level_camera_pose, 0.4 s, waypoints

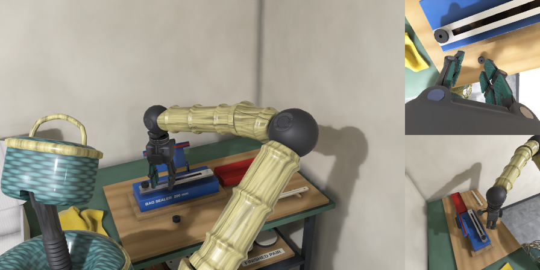R -159 787 1175, 0 100 0, 98 0 -20, 45. Camera 1777, -2 47 89, 100 3 0
R460697544500600500598500480045

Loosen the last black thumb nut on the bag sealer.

R450697551500600500552500415047
